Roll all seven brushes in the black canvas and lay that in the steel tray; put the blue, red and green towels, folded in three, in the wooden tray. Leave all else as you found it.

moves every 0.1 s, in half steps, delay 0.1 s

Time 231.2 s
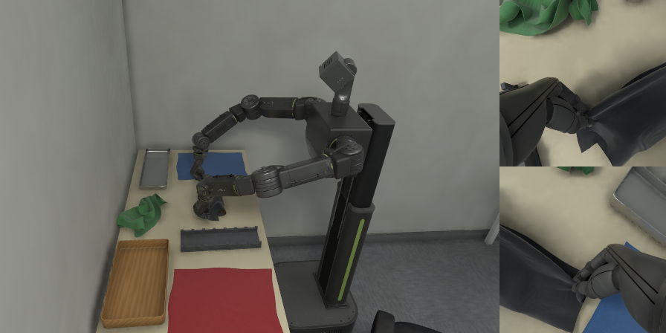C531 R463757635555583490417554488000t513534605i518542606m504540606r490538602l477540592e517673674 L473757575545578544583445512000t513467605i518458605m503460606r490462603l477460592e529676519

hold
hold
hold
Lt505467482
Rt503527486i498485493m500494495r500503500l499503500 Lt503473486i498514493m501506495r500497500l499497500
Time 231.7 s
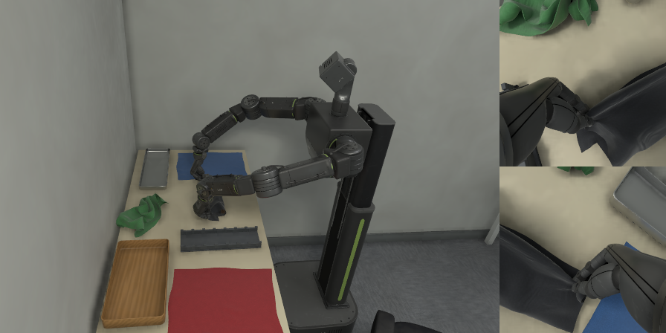C531 R463757635555583490417554488000t513534605i518542606m504540606r490538602l477540592e517673674 L473756575545578544583445512000t513467605i518458605m503460606r490462603l477460592e529676518

Rt501509495i499499498m499505498r500507500l499509501 Lt501491496i499500499m500495499r500493500l499490501
Rt500492499i500512500m499515500r500515500l499514501 Lt500507499i500487500m500488499r500485500l500486500
Rt500488500i500513499m499516500r500515500l500514500 Lt500512500i500488500m501486500r500486500l501486500
Rt500486501i500512499l501509499 Lt500514501i500488499m501488500
Rt500493501i500505500m500504500 Lt500507501i500495500m501494500r500495500
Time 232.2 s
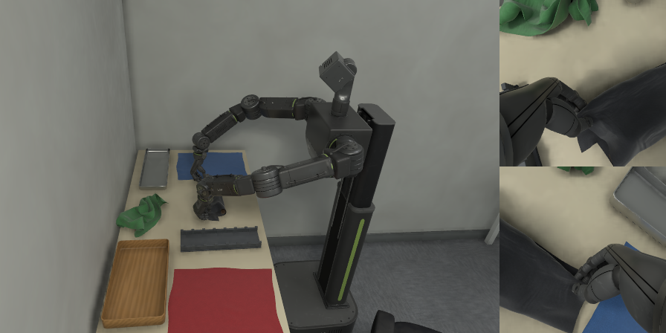C531 R463757635555583490417554488009t513529604i518551605m503552606r490551602l475553593e517673674 L473756575545578544583445512009t513471604i518448606m503450605r490449602l476447592e529676518

Rt500498500 Lt500502500i500499500m500499500
Ri500499501m500499500l501501500
Ri500499500 Lt500499500
hold
hold
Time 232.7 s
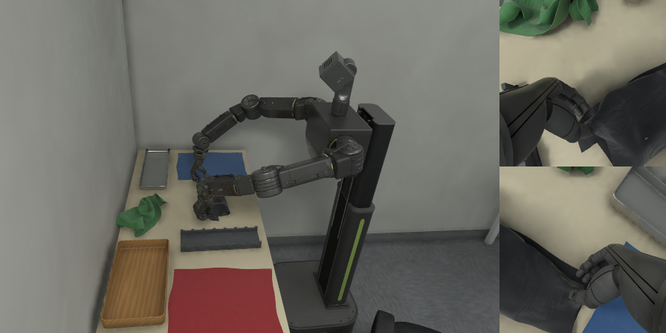C531 R463757635555583490417554488020t513523604i518556605m503556606r490556602l477558592e517673674 L473756575545578544583445512021t513477604i518444605m503444605r489444603l477443592e529676518

R495488502 L497488492
R488476505 L492478485
R485464508500500504500e496482500 L490466481498502504500
R486460509500500509500e500474509 L493462483495502509500e495470488
R497464510499500515500 L502466496493502514500e497458489
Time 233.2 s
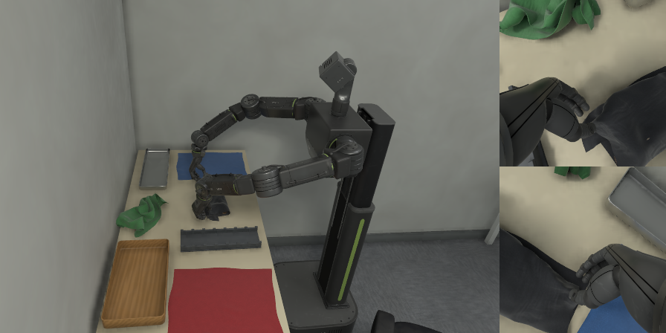C531 R461754635555583490417554488020t513523604i518556605m503556606r490556602l477558592e517672674 L472753573545578544583446512020t513477604i518444605m503445605r489444603l477443592e529675517

R507468508497500519500 L511470510490502519500
R517476507497500523500 L517476520489504521500
R518478505497500523500 L520478522490504524500
R518478505496500525500 L520480522491504522500e499464502
R517478502497500523500 L520480522491504522500e500474500
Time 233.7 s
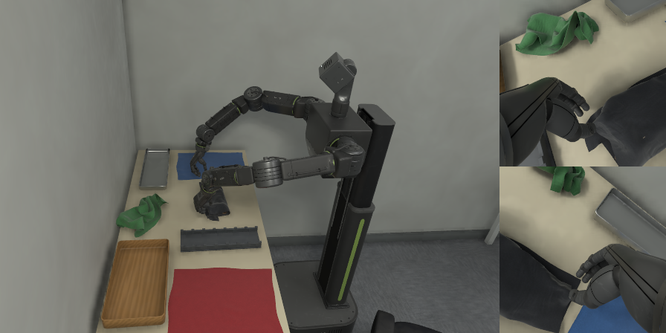C531 R461748637542590489410541488020t513523604i518556605m503556606r490556602l477558592e521665682 L473748574534587537590459514020t513477604i518444605m503445605r489444603l477443592e529664515

R519480503497500523500 L519480524488504523500e498482504
R519480503497500523500 L519482524488504523500e497482510
R520480504496500525500 L520484522489502521500e496486512
R523482503496500525500 L518490521490502519500e497496510
R526486502496500525500 L519496519491500518500e497510505
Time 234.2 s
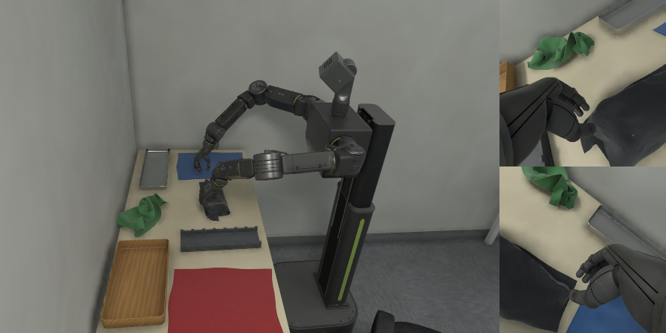C531 R464744638525596486404523487020t513523604i518556605m503556606r490556602l477558592e526660691 L476744579519594528596477514020t513477604i518444605m503445605r489444603l477443592e528658516

R527488501496500525500 L517498520493498517500e497516505
R527488501496500525500 L517500520494498515500e496518507
R529490501496500525500e523514521 L515500519494498515500e498522508
R529488501496498525500e535520532 L517500520494498515500e499522511
R529488501495498527500e536524530 L517500520493498517500e498526512
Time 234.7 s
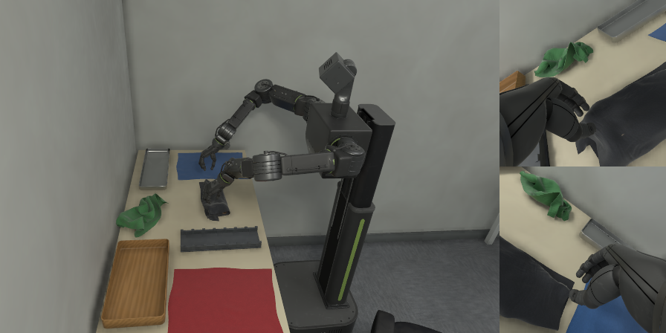C531 R469742639506598484401503487020t513523604i518556605m503556606r490556602l477558592e534662699 L479744584507597522598490516020t513477604i518444605m503445605r489444603l477443592e528661518

R528490503497500528500 L518502518493498517500e498530512
R526490502498500526500 L516500517494498515500e499530511
R522490500498500521500 L514500516495498513500e500528509
R518492500498500517500 L512500511496500512500e500526509
L508500506
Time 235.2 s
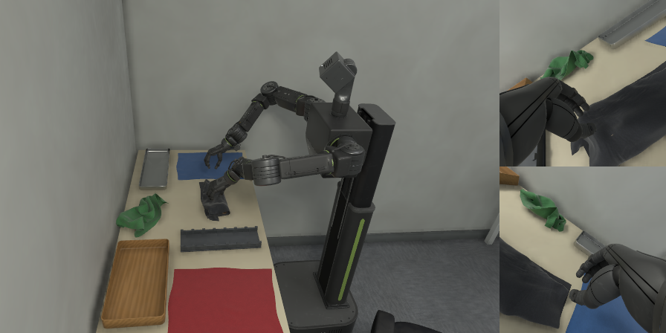C531 R474739640487597481402484486020t513523604i518556605m503556606r490556602l477558592e542666706 L482744588495598518598502517020t513477604i518444605m503445605r489444603l477443592e528667520

hold
R504498497499500502500 L503500499500500500500
hold
hold
hold
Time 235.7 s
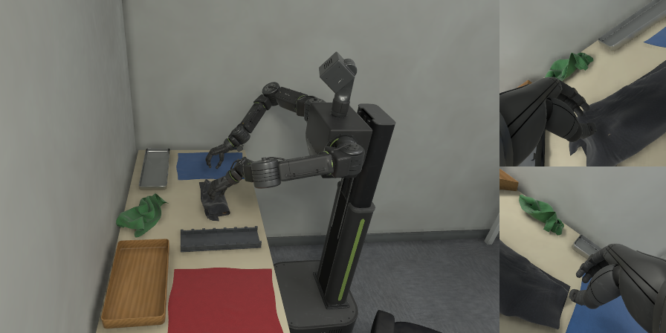C531 R475739640482596480403479486020t513523604i518556605m503556606r490556602l477558592e544668707 L482744589492598517598505517020t513477604i518444605m503445605r489444603l477443592e528669520

R495508497502500496500t500497500i500503500m500503500r500503500l500503500 L497504489t500503500i500498500m500497500r500497500l500497500
R488520493505498491500t500495500i500505500m500505500r500505500l500505500 L492510480501500498500t500505500i500495500m500495500r500495500l500494500
R476534490507498486500 L485520468500500496500i500496500
R471542487509498482500 L482524461500500496500
R469546486510498481500 L479526458500500496500
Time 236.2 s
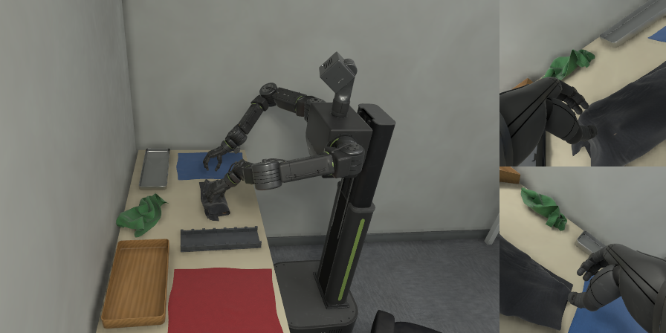C531 R472743639488598483402485485029t513518604i518560605m503560606r490560602l477562592e541668705 L481747586494598517598504517029t513481604i518440605m503440605r489439603l477437592e528669519

R471546487510496481500 L479528458503500495500
R476544490510498485500 L485530465
R482540491508498489500 L491530475
R491536495 L495530484
R496530498 L499528493498500499500e500514509
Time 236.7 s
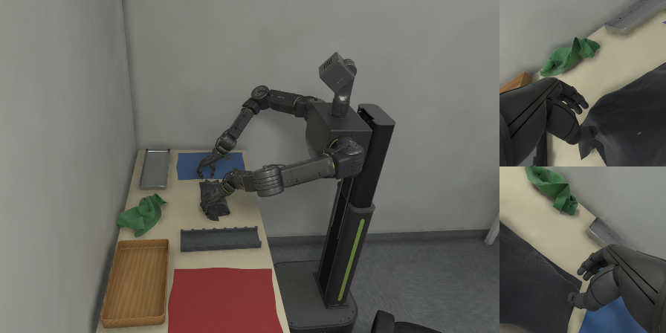C531 R466754637501599489402499483030t513518604i518561605m503560606r490561602l477563592e530669695 L477753578497598518599500517029t513482604i518440605m503440605r489439603l477437592e530673515

R501526498 L502526496e498512512
R503522499500500500500 L503522499
R503522499 L501522498
R503520499e492506489 L503520499
Re490502488 L503514499
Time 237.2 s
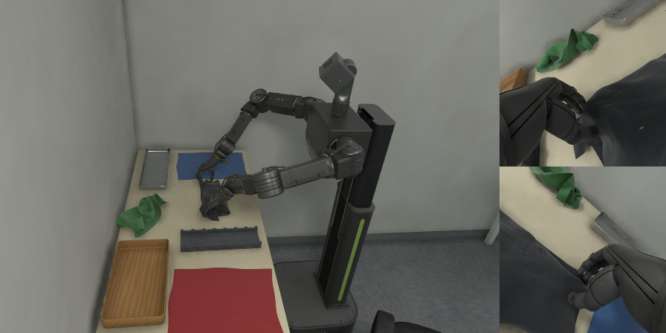C531 R466760637502599490402500482030t513518604i518561605m503560606r490561602l477563592e529672692 L476759578497599517599500517029t513482604i518440605m503440605r489439603l477437592e530676516

hold
R503500499
hold
hold
R488498496 L488498496
R476498494 L476498494
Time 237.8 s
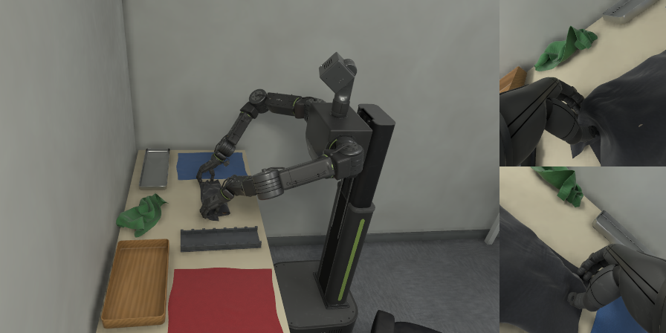C531 R466761637502599490402500482030t513518604i518561605m503560605r490561602l477563592e528672691 L476761578497599517599500517029t513482604i518440605m503440605r489439603l477437592e530677517

R466498491 L466498491
R462498491 L463498492
R462498491 L462498491e503516508
R462498491m501502500 L462498491
R462498491 L462500491
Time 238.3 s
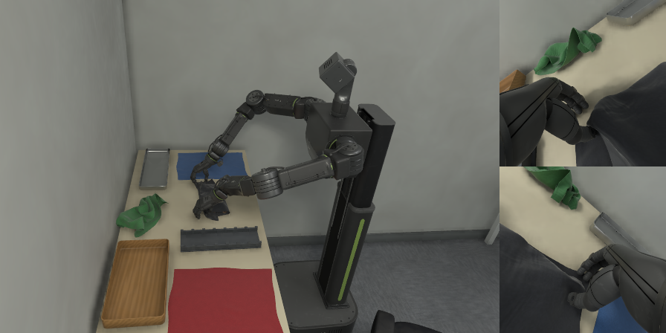C531 R458761635502599490402500482029t513518604i518561605m503560605r490561602l477563592e524672686 L468761576497599517599500517030t513482604i518440605m503440605r489439603l477437592e530678519

R462498491e478504464 L462498491
R461498493m500501500e484512469 L462498491
R462498491 L462498491502498501500
R462498491m499500500 L462498491
R463496492e487514468 L464498490
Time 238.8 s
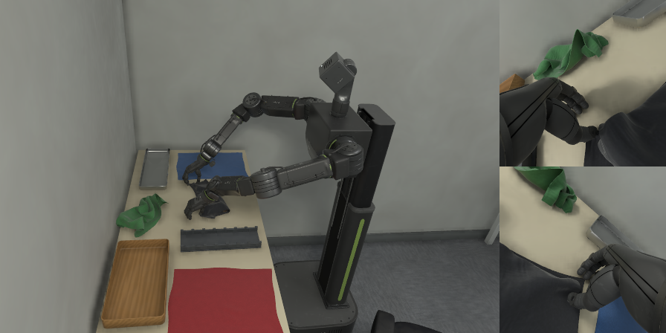C531 R449761634502599490402500482030t513518604i518561605m504561605r490561602l477563592e520673680 L459761575497598517598500517030t513482604i518440605m503440605r489439603l477437592e529680522

R474494493 L474492493
R488492496 L488488496
hold
L503494499
hold
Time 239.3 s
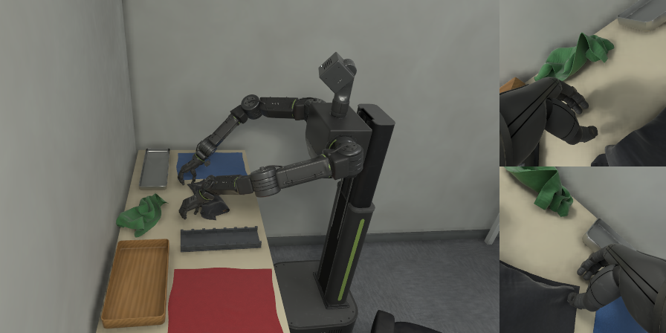C531 R444760633502599490402500482030t513518604i518561605m503561605r490561602l477563592e518674676 L455759574497598517598500518030t513482604i518440605m503440605r489439603l477437592e529680525

R504498497
hold
L504496497
L509482500498496499500
L515466501496490500500
L529454506496486500500e493466492
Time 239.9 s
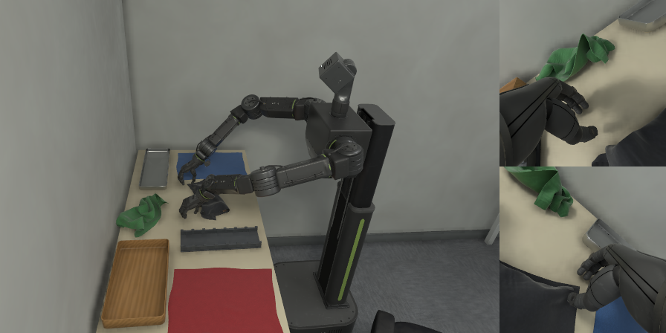C531 R444760633502599490402500482030t513518604i518561605m503561605r490561602l477563592e518674676 L455758574497599517598500519030t513482604i518440605m503440605r489439603l477437592e529680524

L542450511496484500500
L560464520496488498500
L573482525
L580498528
L580506528e502504496
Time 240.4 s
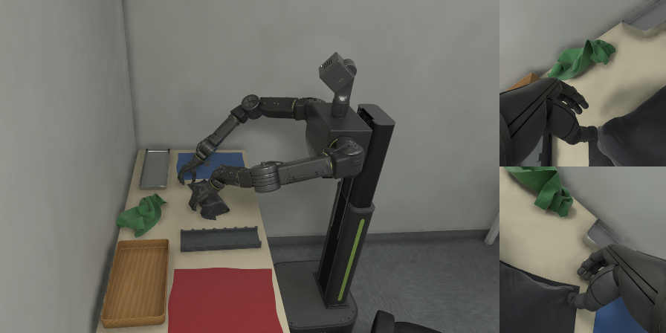C531 R444760633502599490402500482030t513518604i518561605m503561605r490561602l477563592e518674676 L466750578496599514596500528030t513482604i518440605m503440605r489439603l477437592e528673521

L567518524e501508503
L548526516
L529530509
L516530504
L509528500
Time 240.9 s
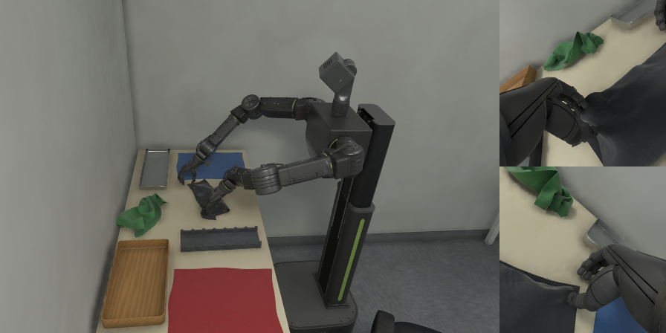C531 R444760633502599490402500482030t513518604i518561605m503561605r490561602l477563592e518674676 L477755582496599514596500528030t513482604i518440605m503440605r489439603l477437592e529675521

L505526498
L505526498
L505524498
hold
L503508499
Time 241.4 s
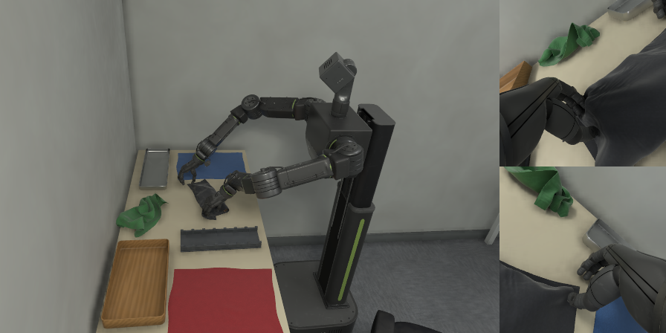C531 R444760633502599490402500482030t513518604i518561605m503561605r490561602l477563592e518674676 L478761582496599514596500527030t512482604i518439605m503440605r489439603l477437592e529680522

hold
Lm500499501
hold
L501504498r500500499
L491504495501502498500
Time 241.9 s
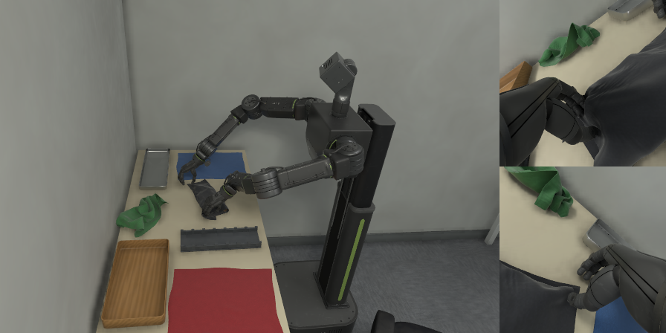C531 R444760633502599490402500482030t513518604i518561605m503561605r490561602l477563592e518674676 L478761582496599513596500528030t513482604i518439605m503440604r490439602l477437592e529680522

L481504490503504499500
L469504486503506499500m500497502
L462504482502508501500i499500500m500495502r500500501
L459504483502510501500
L459504483502510501500m500494503
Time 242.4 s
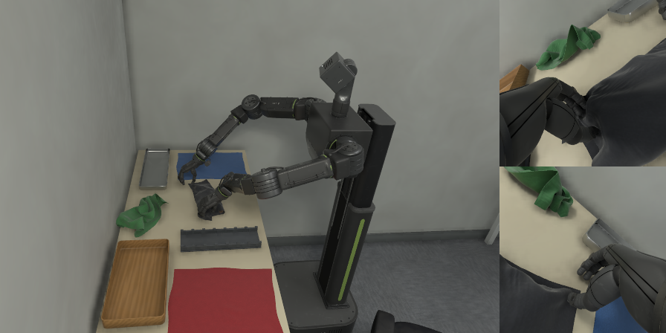C531 R444760633502599490402500482030t513518604i518561605m503561605r490561602l477563592e518674676 L472761580496599515597500524029t513482605i517440605m504443604r490439602l477437592e529680522

L459504483502508501500i501500500m500493503
L460504481502508501500t500499500r500499500
L460504481504508500500m500492503
L460502481504508500500m500491503r500499500
L465494484503506499500
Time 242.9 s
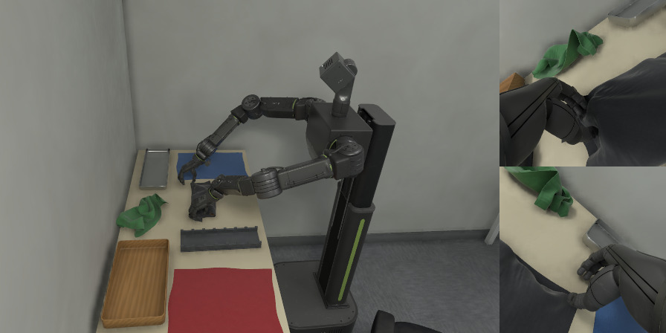C531 R444760633502599490402500482030t513518604i518561605m503561605r490561602l477563592e518674676 L463761577497599516599500517029t513482605i518440605m504442605r490439602l477437592e529680522

L474482489502504501500m499491503
L483466493m499492502
L489454494502502501500m499497500e495468493
L484452492m500504498
L474460489m500506498
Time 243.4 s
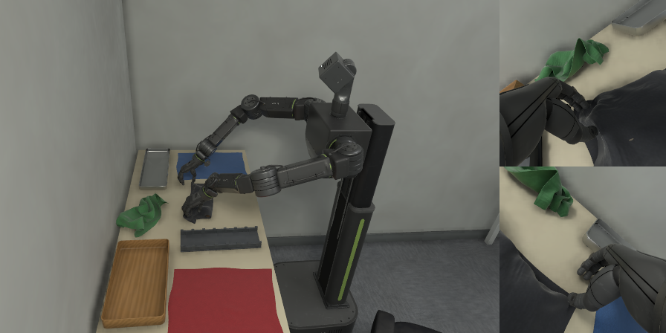C531 R444760633502599490402500482030t513518604i518561605m503561605r490561602l477563592e518674676 L458755575497598518599500514033t513482605i518440605m503433607r490439602l477437592e529678522

L466472487m500505499
L466484487
L478490491
hold
hold
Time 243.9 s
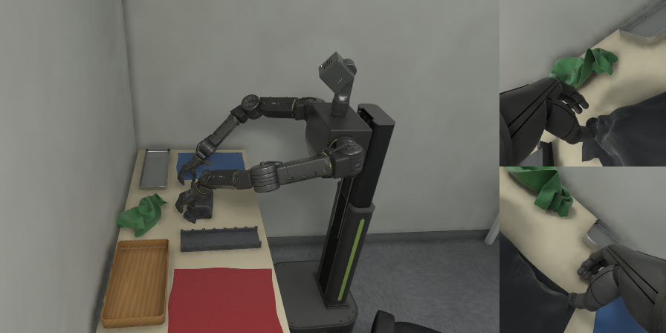C531 R444760633502599490402500482030t513518604i518561605m503561605r490561602l477563592e518674676 L451751573498598518599500514030t513482604i518440605m503439606r490439602l477437592e528674523

hold
hold
R504490497500504500500t500498500i500502500m500502500r500502500l500502500 L504500502t500501500i500499500r500499500
R505482498498508499500 L504502505
R506476497497510501500m500501500 L505502507
R506476497497510501500 L504502509t500501500
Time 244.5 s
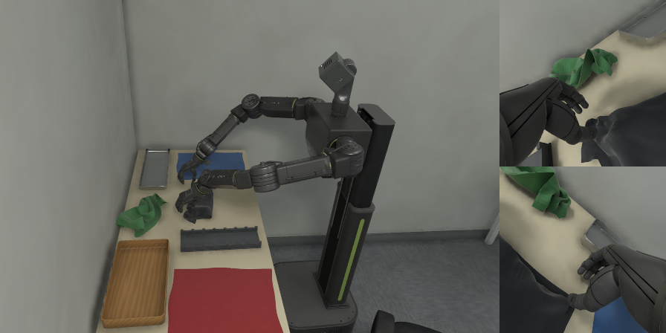C531 R444759633502599489401500485033t513516604i518562605m503563605r490563602l477564592e519673676 L451751573498598518599500514031t513482605i518439605m503439606r490438602l477437592e528675524

R506476497496510500500 L504500509
R508476497496510498500 L504500509
R514480491 L505502507
R521486486498504499500 L507504508
R526492484 L507506508
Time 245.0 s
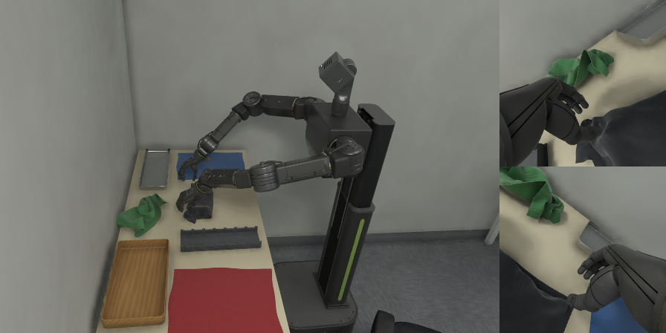C531 R446754632501599486400500492034t513516604i518563605m503563605r490563602l477565592e520671679 L452752576498598518599500514032t512483604i518439605m503439606r490438602l477437592e528675525

R529496484500502500500 L505504507
R529498484 L505504507
R530500482 L505506507
R527500483 L506508505
R526502484 L504508505
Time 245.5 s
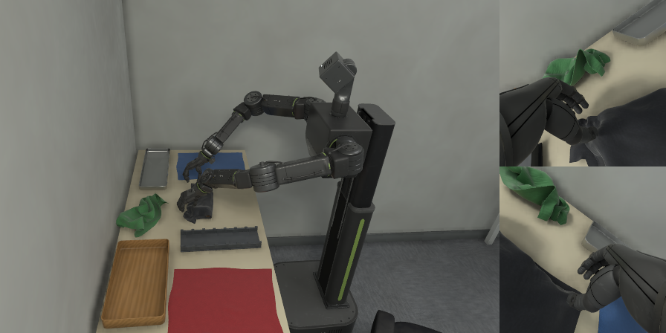C531 R452754628501599486400500493034t513516604i518563605m503563605r490563602l477565592e521672682 L452753578497598518599500514032t512483604i518439605m503439606r490438602l477437592e528677527

R520510488 L505512503
R515518492 L504516502
R510522494 L504520500
R506524497 L503520499
R505522498 L503520499
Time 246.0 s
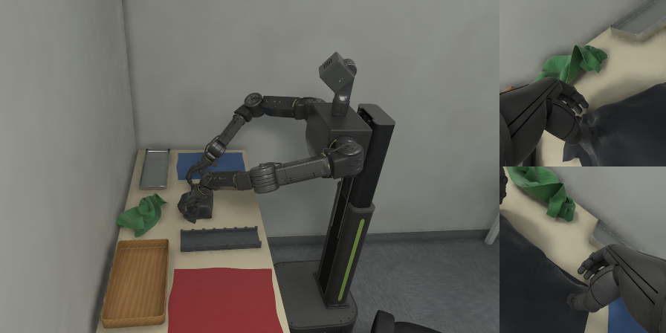C531 R455757627501599486400500493034t513516604i518563605m503563605r490563602l477565592e522674682 L453757579498598518599500514032t512483604i518439605m503439606r490438602l477437592e528679528

R504522500 L503518499
R503514499e497506492 L503512499
Re494500490
L504500497
hold
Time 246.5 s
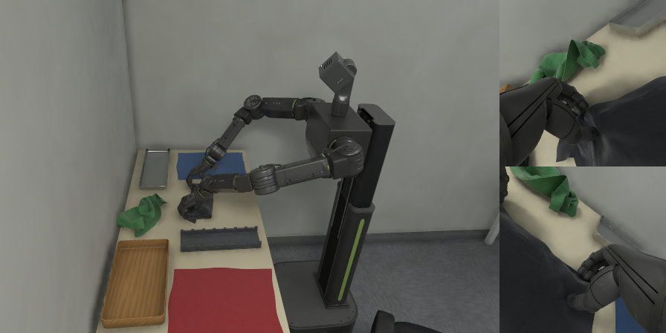C531 R455761627501599486400500493034t513516604i518563605m503563605r490563602l477565592e522676681 L453760579497598518599500514032t512483604i518439605m503439606r490438602l477437592e528682530

hold
Rt500502500i500498500m500498500r500497500l500498500 Lt500497500i500502500m500503500r500502500l500501500
Rt500505500i500496500m500495500r500495500l500495500 Lt500495500i500505500m500506500r500505500l500503500
Ri500496500r500494500 Lt500495500r500505500
Rt500504500i500496500m500495500r500494500l500495500 Lt500495500i500505500m500506500r500505500l500504500
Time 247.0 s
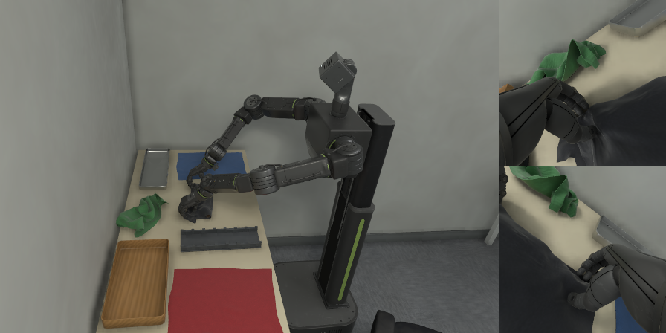C531 R455761627501599486400500493028t513519604i518560605m503559605r490559602l477561592e521676681 L453760578497598518599500514025t513480605i518442605m503443606r490441602l477439592e528682530

Rt500504500i500496500m500495500r500494500l500495500 Lt500496500i500505500m500506500r500505500l500505500
Ri500496500m500495500r500494500l500495500 Lt500496500i500505500m500506500r500505500l500505499
Rt500504500i500496500m500495500r500494500l500495500 Lt500496500i500505500m500506500r500505500l500506499
Rt500504500i500495500m500495500r500494500l500495500 Lt500495500i500505500m500506500r500505500l500506500
Rt500504500i500495500m500495500r500494500l500495500 Lt500495500i500506500m500506499r500505500
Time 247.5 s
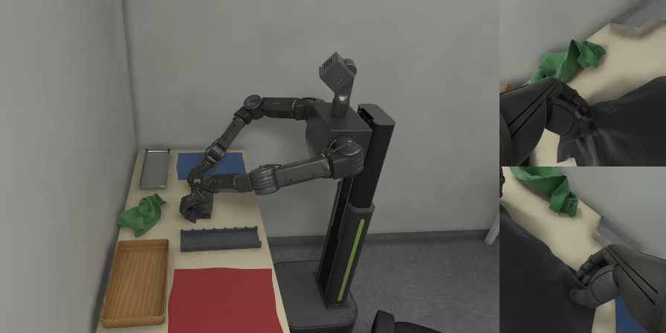C531 R455761626501599486400500493016t513524604i518554605m503552605r490550603l477554592e521676681 L453760578497598518599500514011t513474605i518449606m503452606r490449602l476447591e528682530

Rt500504500i500495500m500495500r500494500l500495500 Lt500495500i500506500m500507499r500505500l501505500
Rt500504500i500495500m500495500r500494500l500495500 Lt500495500i499506500m500506500r500505500l501506500
Rt500504500i500495500m500495500r500494499l500494500 Lt500495500i499506499m500505500r500505500l500506500
Rt500505500i500495500m500495500r500495499l500494500 Lt500494500i500506498m500504500r500506500l500505500
Rt499505500i500494500m500495500l501494500 Lt500493499i500505498r500506500l500506500
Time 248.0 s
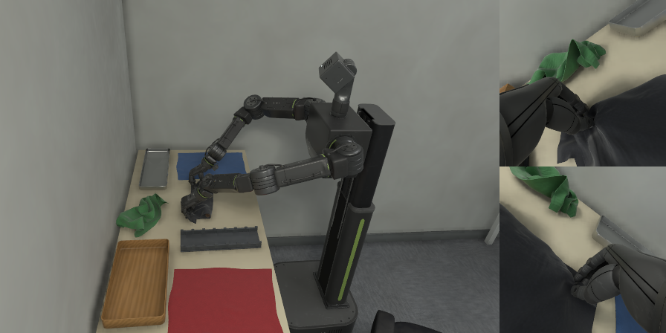C531 R455761626501599486400500493003t513530605i518547606m503544605r489541602l476545592e521676681 L453760578497598518599500514000t513469605i517457606m503460606r490456602l477455592e528682530

R503498499t499505500i500494499m500494500r500498500l501495500 Lt500492499
Rt500506500i500494499 Lt501486495i499506498m501505497
Rt500508499i500495498 Lt503475489i498512495m502508495
Rt500510497i499495498m501495498 Lt504467482i498518492m502511494
Rt502522492i498489496m501493496
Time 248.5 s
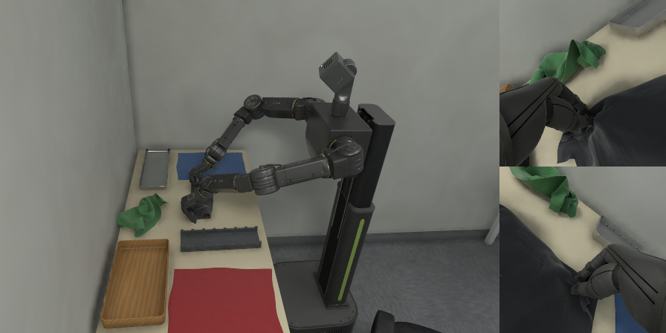C531 R455761627501599486400500493000t513531606i518542605m503541607r489538602l477539592e521676681 L453760578497598518599500514000t513467606i516457606m505459607r489461602l477460592e528682530

Rt503532484i497484492m502490494
Rt504535482i498482491m502489493 Li499519491
hold
hold
R507490499500500504500 L507492499499500502500e497490501
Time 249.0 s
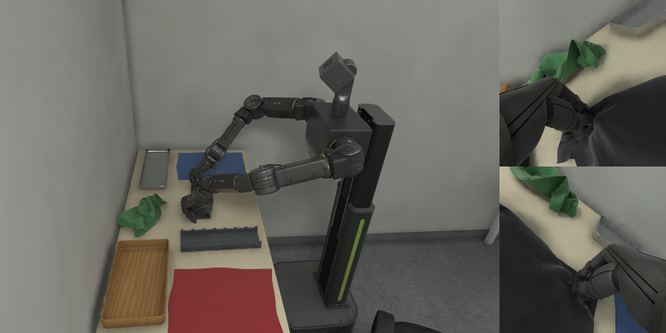C531 R455761627501599486400500493000t513533605i518543606m502539606r489538602l477539592e521676681 L453760578497598518599500514000t513465605i518456606m503460607r490461602l477460592e528682530

R512482499499500506500 L511482501499500506500
R518476500499500506500 L513474500498500508500
R518472500500500509500 L516472499498500508500
R516472499500500509500 L516472499499500506500
R515476501 L513474500501500507500
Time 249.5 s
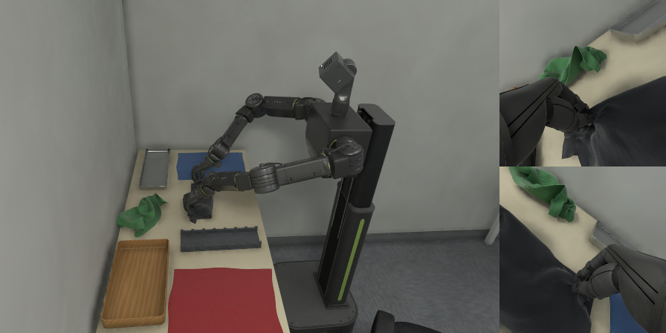C531 R457757627496599486400495493000t513533605i518543606m502539606r489538602l477539592e523675684 L455756579493598517599504514000t513465605i518456606m503460607r490461602l477460592e528678527

R511484501500500504500 L509482500
R504490500
hold
hold
hold
hold
